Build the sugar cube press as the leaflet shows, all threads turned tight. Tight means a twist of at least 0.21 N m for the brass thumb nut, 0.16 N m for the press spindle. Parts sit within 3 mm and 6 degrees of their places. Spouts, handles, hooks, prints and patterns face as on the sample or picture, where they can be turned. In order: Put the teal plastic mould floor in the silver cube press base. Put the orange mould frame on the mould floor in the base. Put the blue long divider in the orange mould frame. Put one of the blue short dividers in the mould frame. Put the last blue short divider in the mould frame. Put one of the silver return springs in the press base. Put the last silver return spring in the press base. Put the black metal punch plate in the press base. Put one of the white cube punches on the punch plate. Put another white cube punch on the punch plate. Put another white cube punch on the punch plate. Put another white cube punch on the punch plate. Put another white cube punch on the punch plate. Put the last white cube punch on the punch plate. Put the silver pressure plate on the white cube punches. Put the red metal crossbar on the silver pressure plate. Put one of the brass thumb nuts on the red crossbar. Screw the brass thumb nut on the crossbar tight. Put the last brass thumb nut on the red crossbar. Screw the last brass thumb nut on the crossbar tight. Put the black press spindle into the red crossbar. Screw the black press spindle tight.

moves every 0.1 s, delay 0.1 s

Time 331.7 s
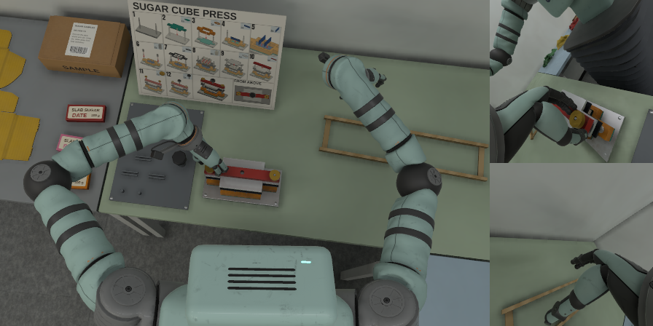C573 R576761382500600500591500541080t512489603i520589604m506590605e595730310 L479776332499600500409499541037t513486604i520436606m505436605e399719304

L500499498500482499500
L500499498500483499500
L500498499500483500500e493492495
L500498499500482500500
L499499499500482500500
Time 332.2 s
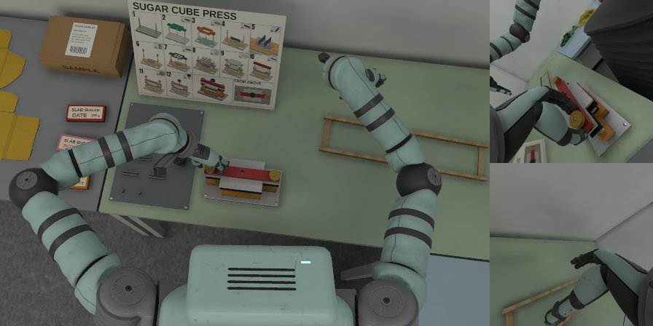C573 R576761381500600500591500541080t512489603i520589604m506590605e595731310 L478776332500600500400500507037t512486604i520436606m505436605e394715300

L499499499500482500500
L500499498500482500500
L500498498501482500500
L500498498501482500500
L501499498500483500500
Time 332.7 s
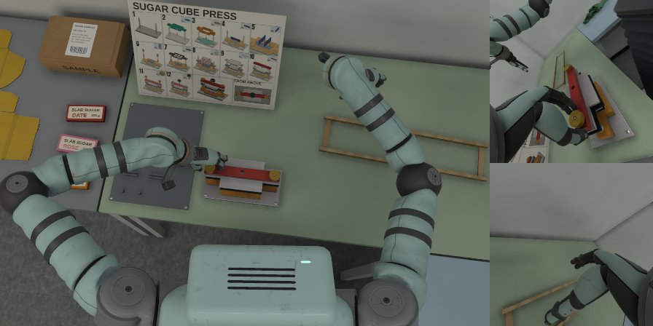C573 R576761381500600500591500541080t512489603i520589604m506590605e595730310 L478776332500600501404500473037t512486604i520436606m505436605e391713297

L500499499500485500500
L500498499500489500500
L500498499500492500500
hold
hold
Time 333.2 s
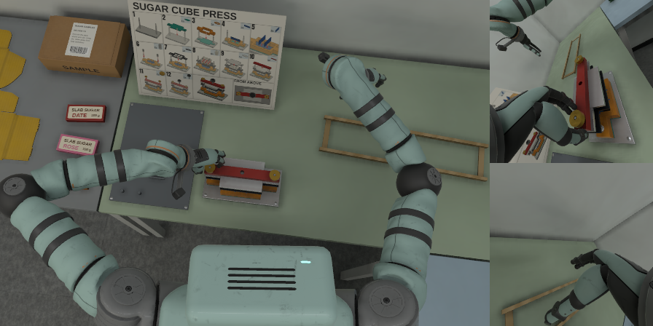C573 R576761382500600500591500541080t512489603i520589604m506590605e595730310 L478776332500600500412500452037t512486604i520436606m505436605e391714296

hold
Lt500495501i500506500m500505500
hold
Lt500495500i500506500m500505500
Lt500495500i500504500m500505500
Lt500494500i500501500m500505500
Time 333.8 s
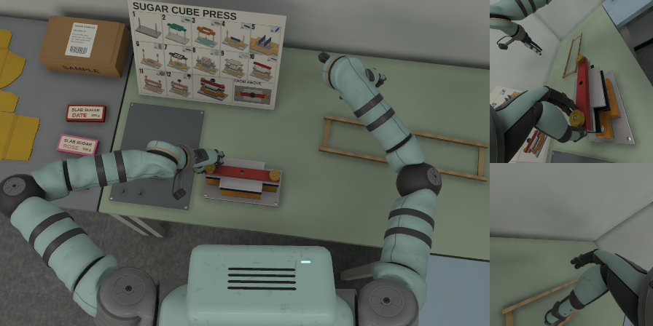C573 R576761382500600500591500541080t512489603i520589604m506590605e595730310 L478776332500600500412500452027t513481605i520441606m505441605e391714296

Lm500500499
Lt500495499i500501499m500499499
Lt500494498i499506498m500505498
Lt502484495i499512497m499512497
Lt502479492i498515496m499514495
Lt503476491i498515496m499514495
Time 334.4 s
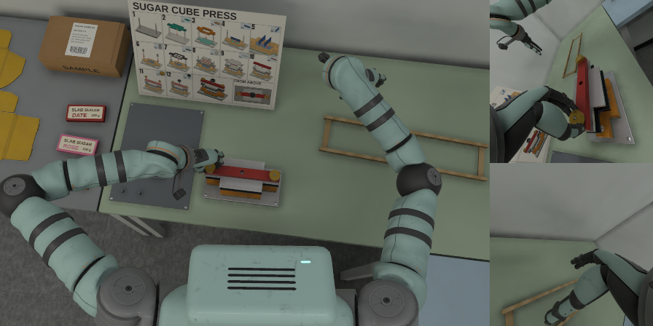C573 R576761382500600500591500541080t512489603i520589604m506590605e595730310 L478776332500600500412500453020t513475604i521443605m505443605e391714296

Lt502478491i498513496m500512495
Lt502479492m501511496
hold
Lt502478492
Lt502475490i497515496m500513495
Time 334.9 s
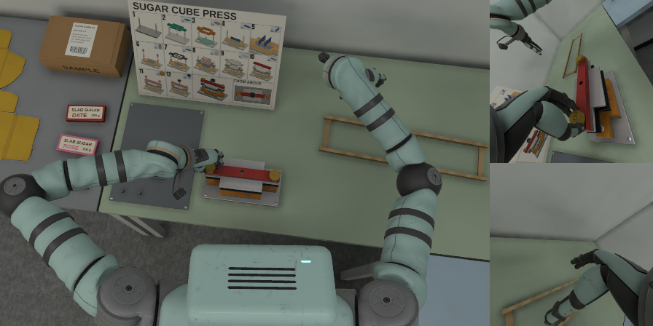C573 R576761382500600500591500541080t512489603i520589604m506590605e595730310 L478776332500600500412500452019t513475604i521443605m505444605e391714296

Lt503474488i497515495m499514494
Lt503471486i497517494m499516493
L500499498500504500500t503471487
L501498499500512500500t503472487
L501498499500517500500
L501498499500519500500
L501498499500519500500
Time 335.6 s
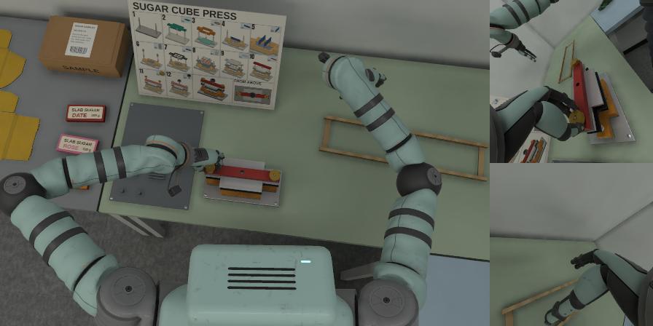C573 R576761382500600500591500541080t512489603i520589604m506590605e595730310 L478776332500600500405500470018t513475604i522444605m504444605e392712297

L501498499500519500500
L501498499500519500500
L501498499500519500500
L501498499500519500500
L501498499500519501500
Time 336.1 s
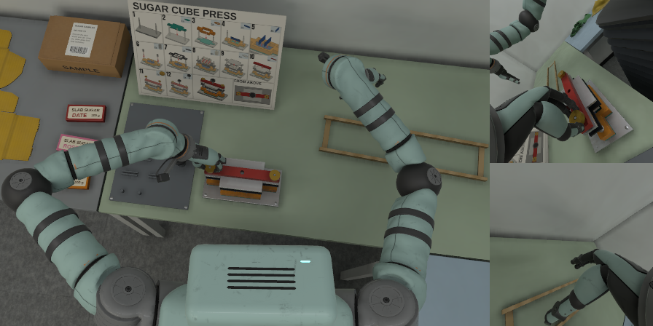C573 R576761382500600500591500541080t512489603i520589604m506590605e595730310 L478776332500600500400500506018t513475604i522444605m504444605e395715300

L501498499501519501500
L501498499501519500500
L501498499500519500500t502474489i496515495m500513495
L501498499500519500500t503472488i496516495
L501498499500518501500t503471486m500514494
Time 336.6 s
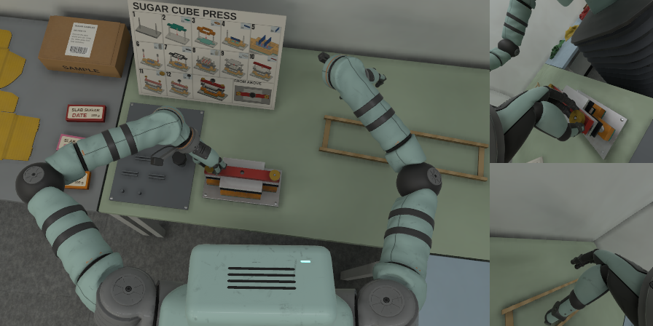C573 R576761382500600500591500541080t512489603i520589604m506590605e595730310 L478776332500600500409500541018t513475604i521444605m504445605e400718305

L502498499500518501500i497517494
L502499499500519501500
L501498499500519500500
L501498499500514500500t500471487m501513494
L501498499501507501500t498473489i498516495m501512495
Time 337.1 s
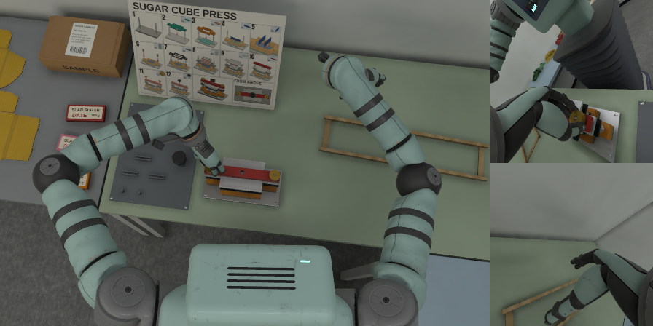C573 R576761382500600500591500541080t512489603i520589604m506590605e595730310 L479776332500600500429500570018t516475604i519444605m504445605e406719309

Lt496478491i499513496m501509496e504496503
Lt497474489i499515495m500511495
Lt498471488i498516495m500512495
Lt498470486i498516494m500513494
L501498499500500500500
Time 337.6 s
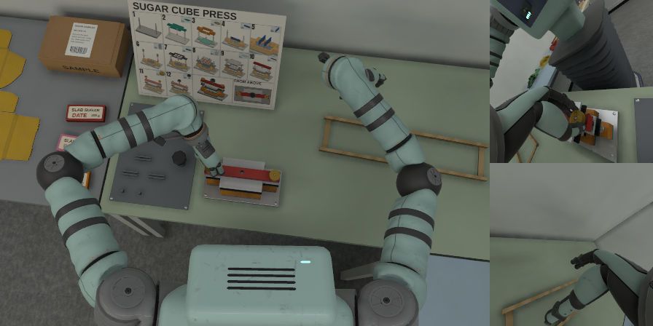C573 R576761381500600500591500541080t512489603i520589604m506590605e595730310 L479776332500600501431499572019t515476604i520444605m505445605e407718310

hold
Lt498470487
Lt498484495i498508498m499507498
Lt501500500i499500500m500501500
Lt500501500i500499500m500499500
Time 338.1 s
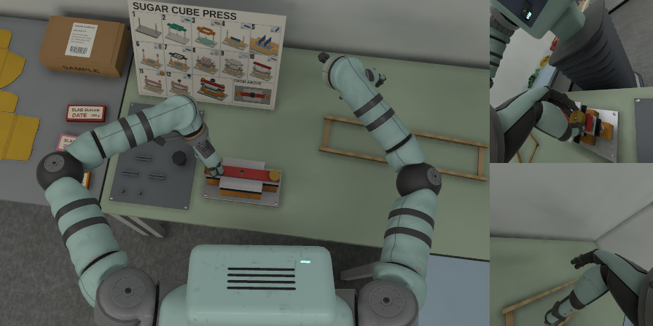C573 R576761381500600500591500541080t512489603i520589604m506590605e595730310 L479776332500600501431500572020t515477604i520444605m506444605e407718310

Lt500501500i500499500m500498500
Lt499501500i500498500m500498500
L500499499t499502500i500498500m500497500
Lt499508500i500492500m500493500
Lt498507500i500494500m500494500
Lt498505500i500497500
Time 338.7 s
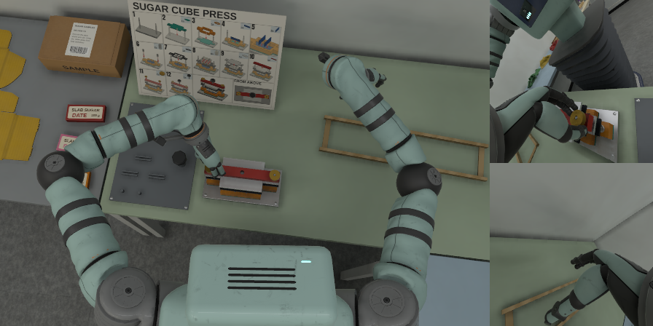C573 R576761382500600500591500541080t512489603i520589604m506590605e595730310 L479776332500600501431499572035t514484605i521436606m506437605e407718310

hold
Lt499500500
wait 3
L500498499500497500500
L500498499500494500500
L499499499500490500500
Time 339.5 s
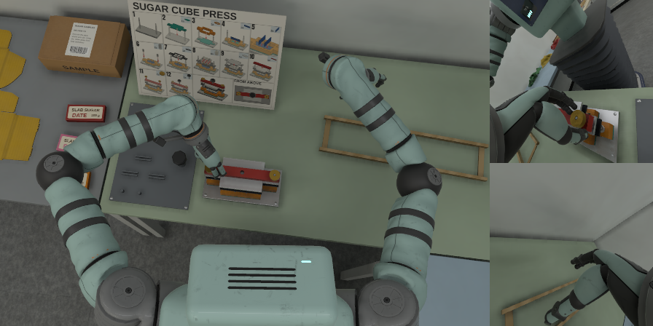C573 R576761382500600500591500541080t512489603i520589604m506590605e595730310 L479776332500600501428499569037t513486605i521436606m506436605e406718309

L499499499500486500500
L500498498500483500500
L500498498500482500500
L500499499500482499500
L500499499501482499500
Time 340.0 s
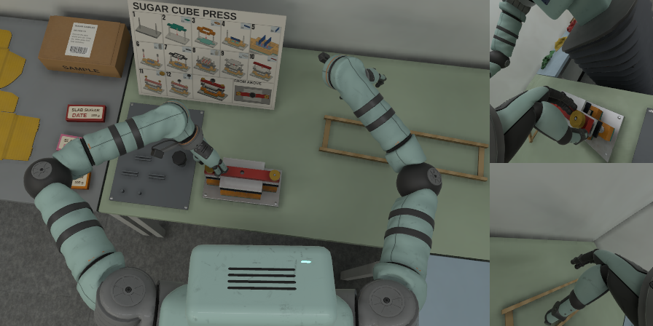C573 R576761381500600500591500541080t512489603i520589604m506590605e595730310 L479776332500600500410500544037t513486605i521436606m506436605e400718305

L500498498501482500500
L500498498500483500500
L500499498500483500500
L499499499500482500500e494493495
L500498499500482499500
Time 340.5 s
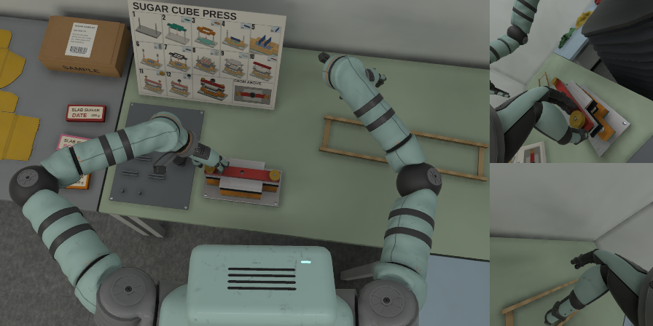C573 R576761381500600500591500541080t512489603i520589604m506590605e595730310 L478776332499600500401499511037t513486605i521436606m506436605e395715301

L500499499500482500500
L499499498500482500500
L500498498501482500500
L500499498500482500500
L500499499500483500500
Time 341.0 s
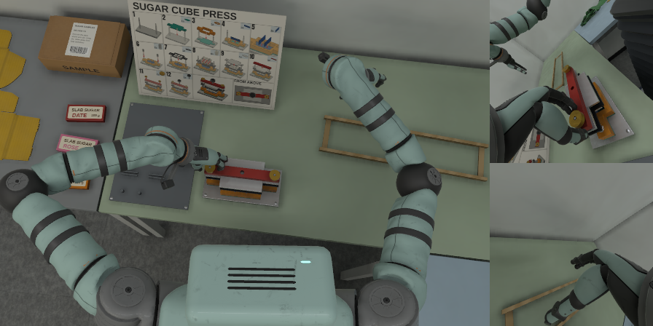C573 R576761381500600500591500541080t512489603i520589604m506590605e595730310 L478776332500600500403500476037t513486605i521436606m506436605e392711298

L500498499500484500500
L500498498500485500500
L500499498500488500500
L501499499501491500500
hold
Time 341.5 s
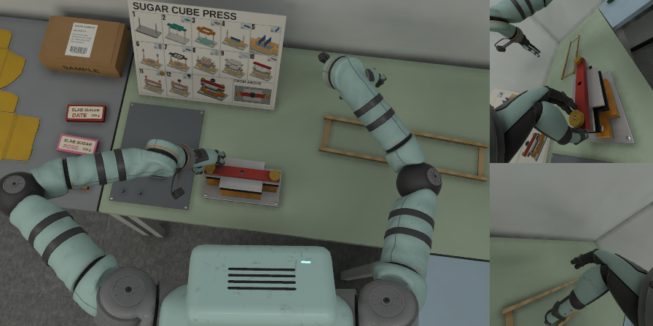C573 R576761381500600500591500541080t512489603i520589604m506590605e595730310 L478776332500600501412500453037t513486605i521436606m506436605e391712297

L500498499500499500500
hold
Lt500495500i499506500m499506500
hold
Lt500495500i500506500m500506500
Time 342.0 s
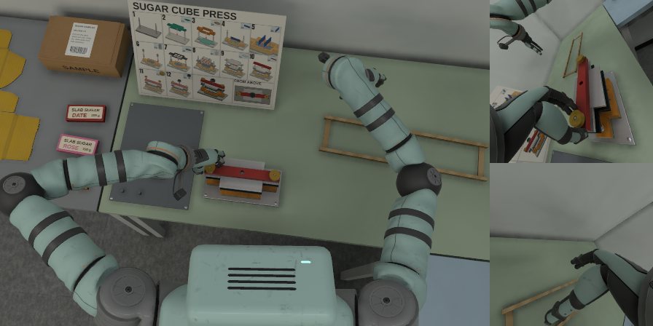C573 R576761382500600500591500541080t512489603i520589604m506590605e595730310 L478776332500600501412500452030t513482605i520440606m505440606e391712297

Lt500495500i500506500m500506500
Lt500495500i500502500m500506500
Lt500495500m500501500
Lt500500499i500503499m500502499
Lt501488497i499509498m500507497
Lt502477492i498515496m499514495
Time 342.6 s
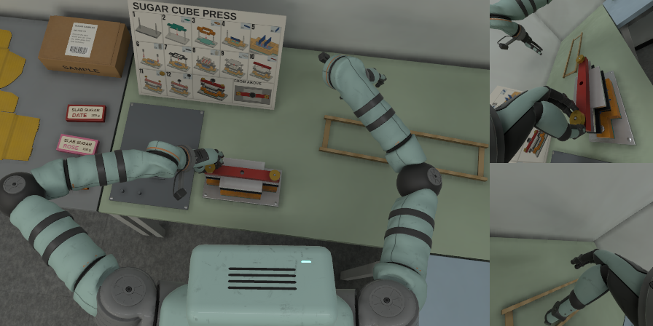C573 R576761382500600500591500541080t512489603i520589604m506590605e595730310 L478776332500600501412500452021t513477604i520443606m505443606e391712297

Lt503469487i497519494m499517492
hold
Lt505470487m500516493
Li498518493
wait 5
L500499498500504500500
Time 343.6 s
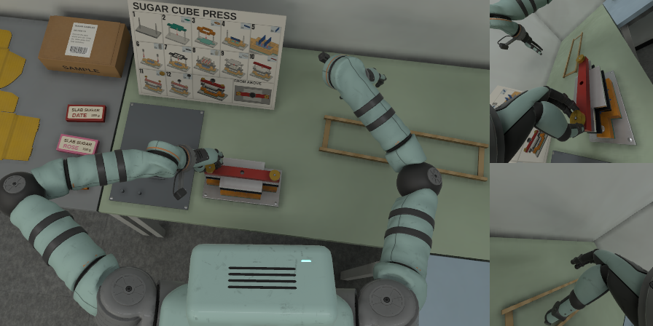C573 R576761382500600500591500541080t512489603i520589604m506590605e595730310 L478776332500600501412500452018t512476604i521445606m506445605e391712297

L500499498500512500500
L500499498500518500500
L500499498500519500500
L500499498500520500500
L500499498500520500500
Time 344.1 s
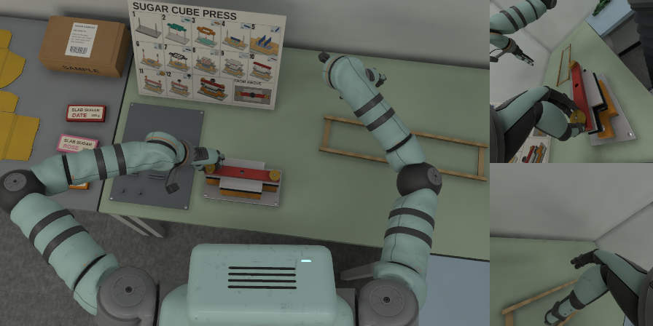C573 R576761382500600500591500541080t512489603i520589604m506590605e595730310 L478776332500600501403500476018t515476604i521444606m506446605e392711298

L500499497500520500500
L500499497500520500500
L500499497500519501500
L500499497500519501500
L500499497499520500500
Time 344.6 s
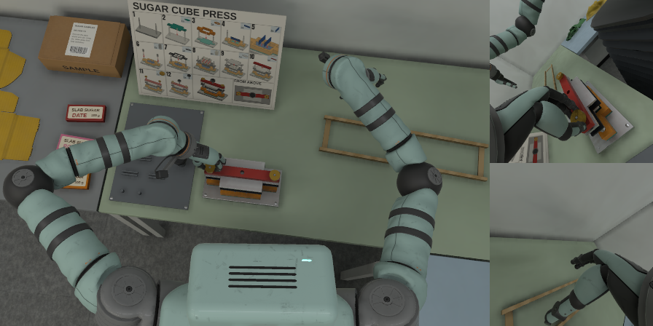C573 R576761382500600500591500541080t512489603i520589604m506590605e595730310 L478776333500600501401499512018t517476604i521444606m505447605e396714301

L500499497499520500500t498470486i497520493m499512494
L500499497500520500500
L500498497500520500500
L500498497500520500500
L500499497500520500500t496471487m500511495
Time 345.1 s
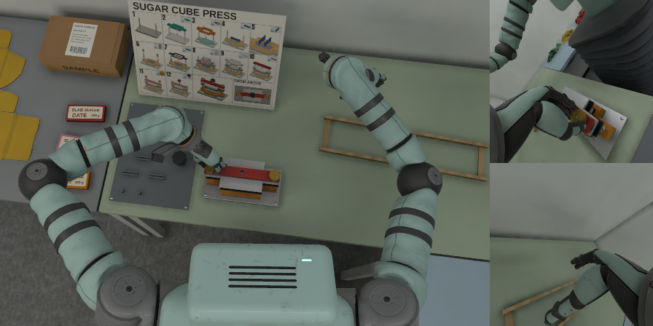C573 R576761382500600500591500541080t512489603i520589604m506590605e595730310 L479776333500600500411500546017t518475604i521443606m504448605e401717306

L500498497500521501500e515500511
L500498497500521501500
L500498498500516500500t494471487
hold
L500498497501503500500
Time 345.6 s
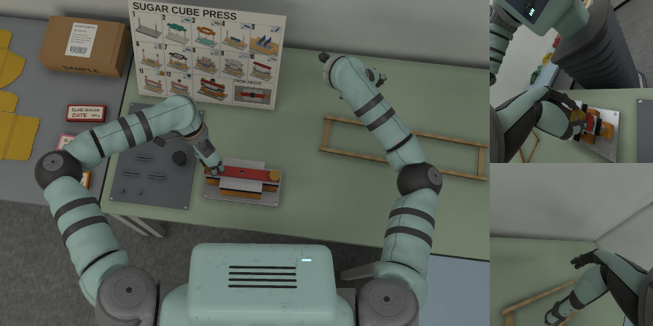C573 R576761382500600500591500541080t512489603i520589604m506590605e595730310 L479776333500600500430500571015t520475604i522444606m503450604e407717310

Lt491471486
hold
Lt490471486
hold
hold
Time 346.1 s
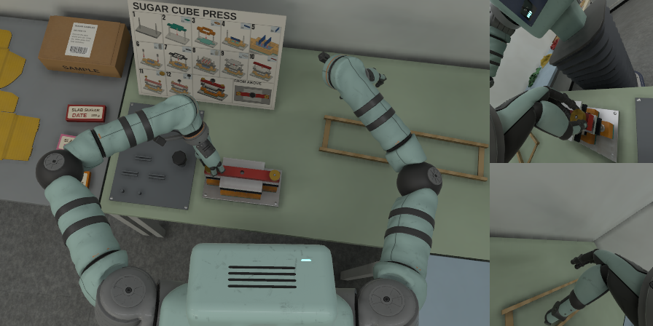C573 R576761382500600500591500541080t512489603i520589604m506590605e595730310 L479776333500600501430499572015t519475604i522444606m503450604e407717310

L500498498500500500500t489471486
hold
hold
Lt488471486
Lt496482493i497512496m501506497
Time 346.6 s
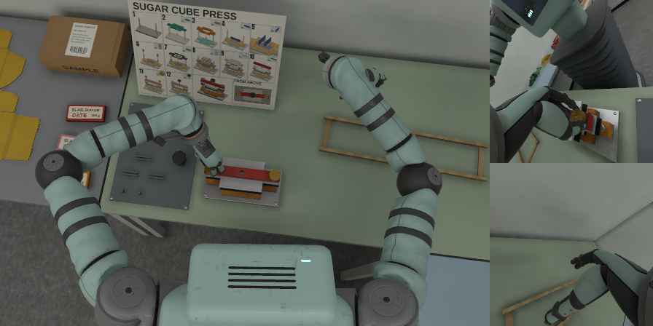C573 R576761382500600500591500541080t512489603i520589604m506590605e595730310 L479776333500600500429500571016t518475604i522444606m503449605e407717310

Lt499497499i499502499m500501499
Lt501500500i500499500m500499500
Lt500501500i500499500m500498500
Lt499501500i500499500m500497500
Lt499502500i500498500m500497500
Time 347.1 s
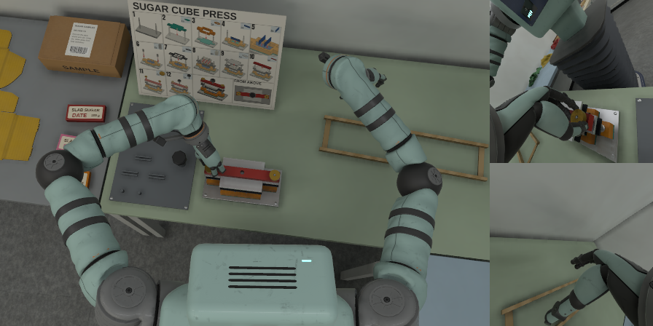C573 R576761382500600500591500541080t512489603i520589604m506590605e595730310 L479776333500600501430500571021t519478604i522442606m503447605e407717310

Lt497506500i500494500m500491501
L500499499t495509500i499494500m501487501
Lt495506500i499496499m502490500
Li499499499m502496500
hold
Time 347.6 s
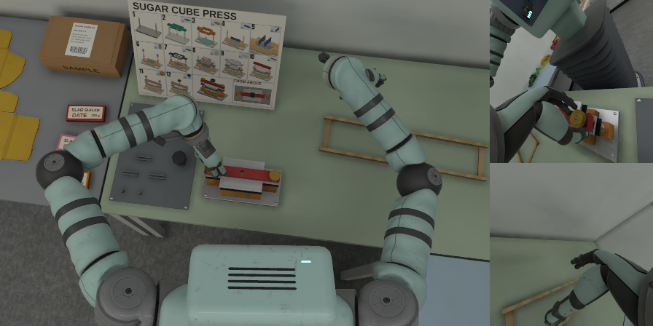C573 R576761382500600500591500541080t512489603i520589604m506590605e595730310 L479776333500600501430500572038t514486604i521436605m505435605e407717310

Lt499500500i499500500m501501500
Lt499500500
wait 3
L499498498500501500500t500497500i500502500m500503500
Lt500495500i500505500m500505500
Lm500505500
Lt500496500i500505500m500505500
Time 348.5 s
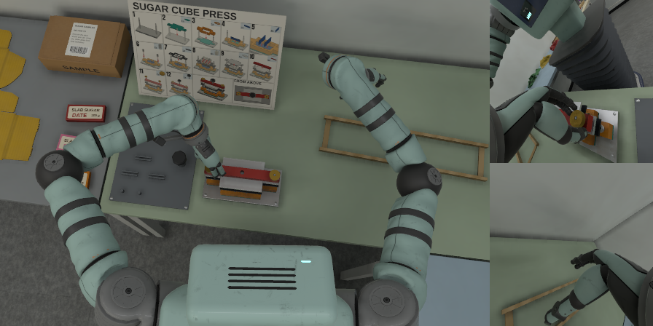C573 R576761382500600500591500541080t512489603i520589604m506590605e595730310 L479776332500600501431500572030t513482604i520440605m505440605e407717310

Lt500496500i500505500m500505500
Li500505500m500505500
Lt500496500i500499500m500505500
Lt499500500i500501500m500501500
Lt501488497i499507498m500505497
Lt502479493i499512497m499510495
Lt502478492m499511495
Li498512497m499511496
hold
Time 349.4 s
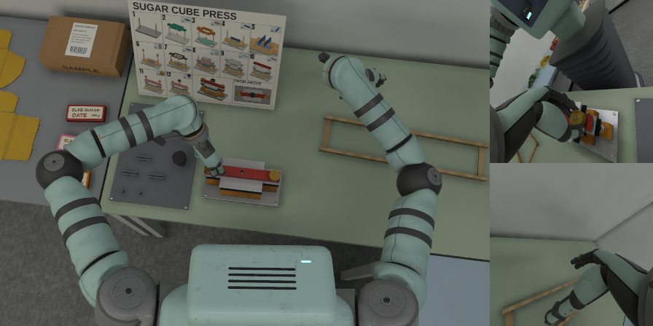C573 R576761382500600500591500541080t512489603i520589604m506590605e595730310 L479776332500600500431500572019t512477604i520444605m505445605e407717310

Lt504477492i498514496m500513495
Lt505474490i498515495m500514494
Lt505471487i498516494m500515493
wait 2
L500498499500501500500t505474489i497514495m499513494
L500498499500508500500t506471487i497516494m498515493
L500498499500516500500t506474490i497514495m498513494
L500499499500519501500t505480493i497512496m499510496
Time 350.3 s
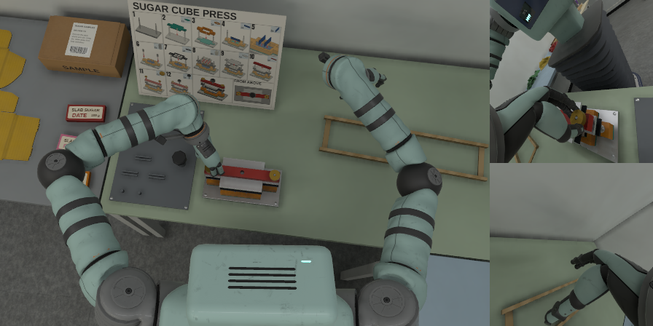C573 R576761382500600500591500541080t512489603i520589604m506590605e595730310 L479776332500600500437500578018t512476604i521444605m505446605e410718312

L500498499501519501500
L500498499501518500500t502480493
L499499499500518500500t500478492i499514495
L499498499500519500500t499476491i499516495m500509496
L499498499500520500500t498473489i498518494m500510495
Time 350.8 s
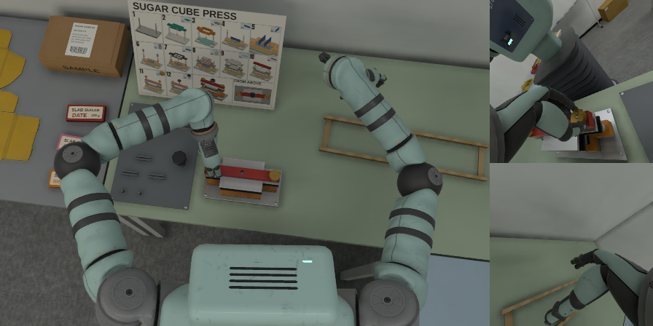C573 R576761381500600500591500541080t512489603i520589604m506590605e595730310 L480776333500600500469500595017t518476604i520443605m505448604e417718316

L499498498500519501500t497473488m500511495
L498498498500519501500i498520493m500510495
L498498498501520500500t495473488
L498498498501518500500
L497498499500512500500t492473488m500507496
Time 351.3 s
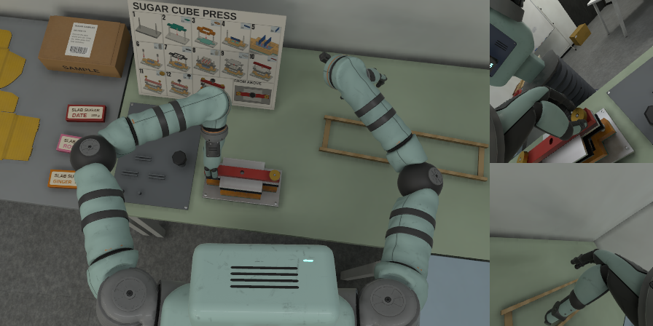C573 R576761382500600500591500541080t512489603i520589604m506590605e595730310 L480776332500600501504499600015t521475604i518442605m504451604e424717319

hold
Lt490473488
hold
Lt489473488
hold
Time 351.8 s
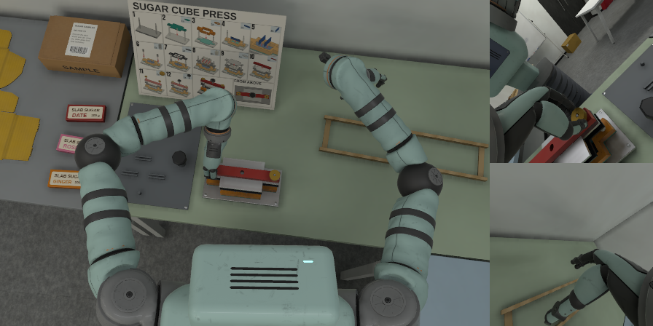C573 R576761381500600500591500541080t512489603i520589604m506590605e595730310 L480776332500600500510500599016t520475604i518442606m504451604e425717319

Lt488473488m501507496
hold
L498499499500500500500
Lt489473487
Lt509476489i499521493m499511494
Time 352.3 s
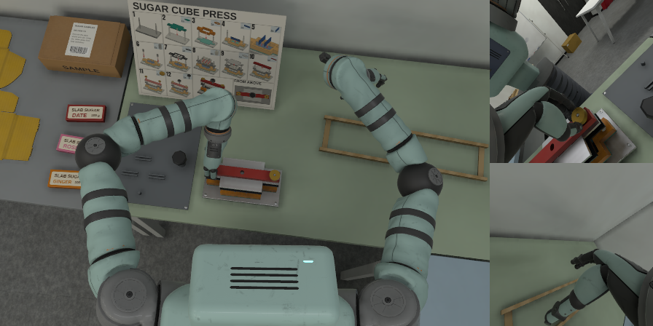C573 R576761381500600500591500541080t512489603i520589604m506590605e595730310 L481776332500600499510501600001t504462599i519444605m505453603e425717319

Lt511490496m499509496
Lm499510496
Lt510489496i498518494m500511495
Lt509489495i497519493m500513494
hold
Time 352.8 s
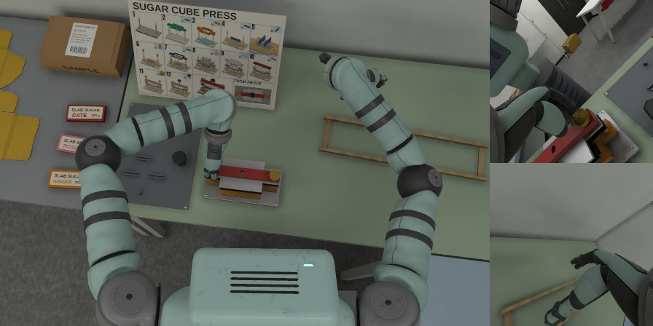C573 R576761381500600500591500541080t512489603i520589604m506590605e595731310 L481776331500600499510501599000t506456597i520446606m505452604e425717319

L496500503t509492495i498518494m498512494
Lt507503501i500511497m499503498
Lt503520505i501497499m500490501
Lt502529506i500490500m501484502
Lt502530506i500489499m501485501
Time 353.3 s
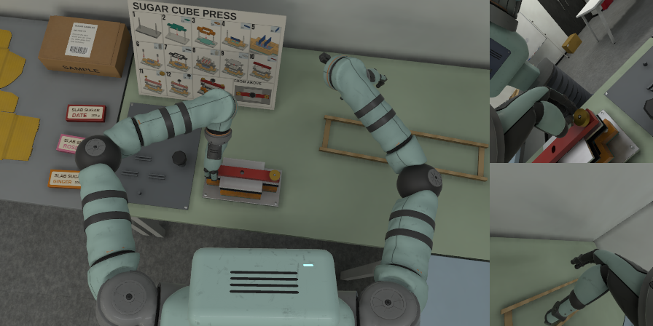C573 R576761381500600500591500541080t512489603i520589604m506590605e595731310 L481776331500600500510500599000t506458597i519444606m504447605e426717319

Lt505531505i501491499
Lt509518502i500497499
Lt505504501
Lt502497501i500501501
Lt499494501m500501500
